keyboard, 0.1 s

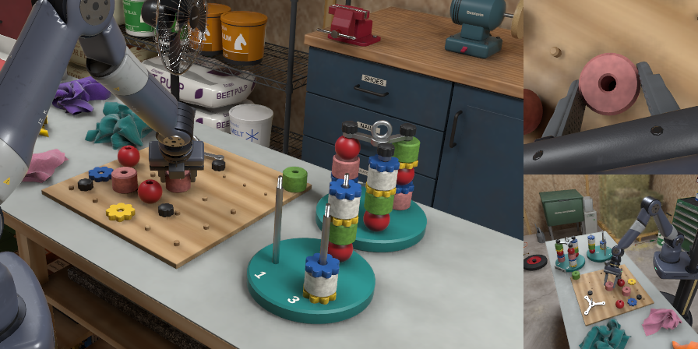R -158 677 1306, -6 80 59, 100 0 9, 53. Base. Camera 719, 2 45 89, 100 -4 0

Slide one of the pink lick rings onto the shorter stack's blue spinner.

> d1 r9 x10
